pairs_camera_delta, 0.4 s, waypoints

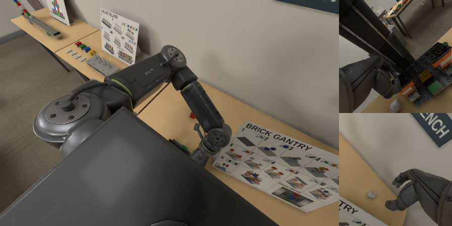R 524 44 311, 0 48 88, 46 -78 43, 44, tips 13 11 104, 20 67 105, 6 67 105, -8 34 55, -18 33 50. L 93 211 500, -1 47 88, 66 -66 36, 0, tips 14 -30 90, 16 -42 91, 5 -37 62, -8 -34 55, -18 -33 50. Base. Camera 1422, 0 -48 -88

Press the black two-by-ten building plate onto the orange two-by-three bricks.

R: position x=-1 y=-1 z=+0 grip=+1 thumb thumb_x=+0 thumb_y=+0 thumb_z=+0 index index_x=+0 index_y=+0 index_z=+0 ring ring_x=+0 ring_y=+0 ring_z=+0 little little_x=+0 little_y=+0 little_z=-1 | L: position x=+2 y=+8 z=+11 rotation rx=-0.4 ry=+0.2 rz=-0.1 thumb thumb_x=+0 thumb_y=-6 thumb_z=+0 index index_x=+0 index_y=+0 index_z=+0 middle middle_x=+0 middle_y=+0 middle_z=+0 ring ring_x=+0 ring_y=+0 ring_z=+0 little little_x=+0 little_y=+0 little_z=+0 | base forward=+0 left=+0 turn_left=+0.0
